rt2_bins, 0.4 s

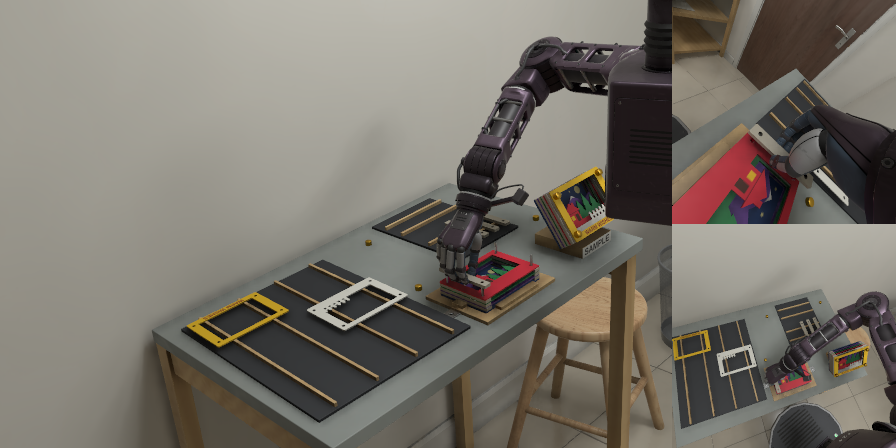R 376 3 67, -3 2 -100, 19 98 1, 12, tips 13 27 104, 17 52 105, 3 51 105, -10 49 102, -23 48 92. Base. Camera -202 1264 834, 51 -75 -42, -85 -51 -11

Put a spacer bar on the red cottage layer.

0 128 128 121 128 128 128 255 128 128 128 128 128 128 128 128 128 128 128 128 128 128 128 128 128 128
